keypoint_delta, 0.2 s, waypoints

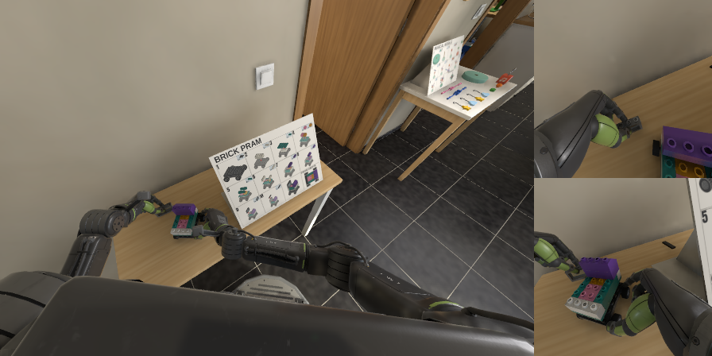R -245 632 250, -73 68 0, -1 0 100, 51, tips 17 3 124, 17 93 126, 6 45 65, -10 42 58, -22 41 52. L -391 595 303, 29 94 19, 54 1 -84, 3, tips 15 -35 124, 16 -60 125, 7 -45 63, -10 -42 57, -22 -42 51. Base. Camera 1424, 0 80 59, 100 0 0

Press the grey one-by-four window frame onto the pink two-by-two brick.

R500504501502501513502502483t495507500i500492501m500500500r500500500l500500500 L493515509499499503504500496t502484495i503515494m500500500r500499499l500500500 B500500500
